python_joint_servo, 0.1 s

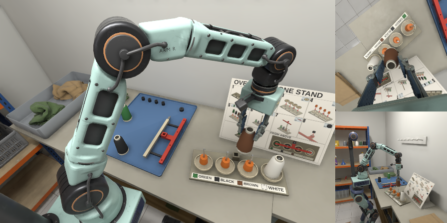R joints 39 28 -17 85 9 69 -32, 362 -415 252, 0 1 -100, 43 90 1, 43. Torso joints 352. Base. Camera -94 -318 757, 67 29 -68, 29 -95 -11
arm.servo_j([0.688, 0.491, -0.301, 1.477, 0.157, 1.202, -0.565])
arm.gripper.move(0.043)
torso.move(0.352)
base.move(0.000, 0.000, 0.000)

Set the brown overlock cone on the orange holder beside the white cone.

arm.servo_j([0.736, 0.530, -0.308, 1.425, 0.167, 1.209, -0.607])
arm.gripper.move(0.037)
